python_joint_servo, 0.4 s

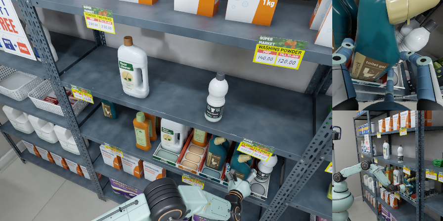R joints 45 59 78 -53 -49 124, 647 -461 113, 96 -12 -25, -13 -99 0, 90, tips 0 -86 144, 27 24 147, -27 25 147. Torso joints 313. Base. Camera -39 -378 1071, 66 30 -69, 41 -91 0
arm.servo_j([0.792, 1.038, 1.360, -0.929, -0.864, 2.161])
arm.gripper.move(0.090)
arm.move_thumb(0.000, -0.086, 0.144)
arm.move_index(0.027, 0.024, 0.147)
arm.move_middle(-0.027, 0.025, 0.147)
torso.move(0.313)
base.move(0.000, 0.000, 0.000)

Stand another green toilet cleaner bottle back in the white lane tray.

arm.servo_j([0.793, 1.039, 1.360, -0.927, -0.865, 2.159])
arm.gripper.move(0.111)
arm.move_thumb(0.000, -0.095, 0.141)
arm.move_index(0.040, 0.025, 0.147)
arm.move_middle(-0.040, 0.026, 0.147)
